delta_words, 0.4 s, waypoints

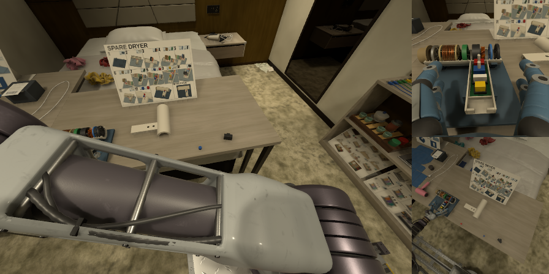R -490 487 325, -14 28 95, 99 -1 15, 126, tips 19 -71 148, 18 72 147, -18 73 147, -18 -75 146. Base. Camera 559, 0 78 63, 100 0 0

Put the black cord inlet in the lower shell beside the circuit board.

R right 1 up 9 close 3t500504499i500497500m500496500r500505500
